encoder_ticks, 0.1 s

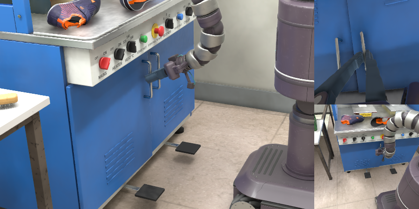R joints -1 31 -16 27 32 -27 11, 655 70 529, 88 -4 -47, 4 100 0, 11. Torso joints 74. Camera -261 1890 1314, 40 -82 -41, -91 -42 -4
2036,2398,1865,2356,2416,1745,2174,11,74

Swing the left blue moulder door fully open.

1935,2401,1877,2368,2518,1739,2245,0,74
